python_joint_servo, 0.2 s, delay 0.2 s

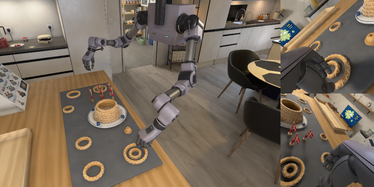R joints -1 47 115 53 -69 -7, 470 -400 1035, 0 0 -100, 91 42 0, 22, tips 15 28 124, 22 66 126, 5 65 126, -11 40 66, -27 38 59. L joints 29 22 65 43 -65 -40, 603 412 919, 0 0 -100, -90 44 0, 19, tips 15 -30 124, 22 -64 125, 5 -64 125, -11 -40 66, -27 -38 60. Torso joints 664. Base. Camera 1012 826 1583, -57 -63 -53, -75 66 1
right.servo_j([-0.019, 0.816, 2.005, 0.931, -1.200, -0.116])
right.gripper.move(0.022)
right.move_thumb(0.015, 0.028, 0.124)
right.move_index(0.022, 0.066, 0.126)
right.move_middle(0.005, 0.065, 0.126)
right.move_ring(-0.011, 0.040, 0.066)
right.move_little(-0.027, 0.038, 0.059)
left.servo_j([0.499, 0.390, 1.127, 0.742, -1.133, -0.691])
left.gripper.move(0.019)
left.move_thumb(0.015, -0.030, 0.124)
left.move_index(0.022, -0.064, 0.125)
left.move_middle(0.005, -0.064, 0.125)
left.move_ring(-0.011, -0.040, 0.066)
left.move_little(-0.027, -0.038, 0.060)
torso.move(0.664)
base.move(0.000, 0.000, 0.000)

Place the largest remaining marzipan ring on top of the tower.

right.servo_j([-0.020, 0.816, 2.005, 0.932, -1.199, -0.118])
right.gripper.move(0.023)
right.move_index(0.023, 0.066, 0.126)
left.servo_j([0.493, 0.387, 1.110, 0.745, -1.114, -0.704])
left.move_thumb(0.015, -0.030, 0.125)
left.move_index(0.022, -0.065, 0.125)
left.move_ring(-0.011, -0.040, 0.067)
left.move_little(-0.027, -0.037, 0.059)
